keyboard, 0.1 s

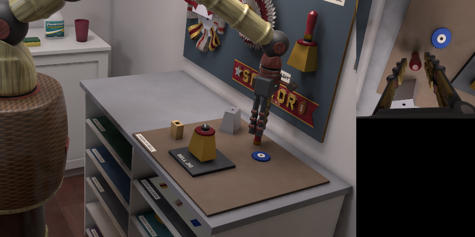R 324 639 1337, 0 100 0, -54 0 -84, 43. Base. Camera 714, 4 43 90, 100 -9 0

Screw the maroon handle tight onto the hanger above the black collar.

> x40
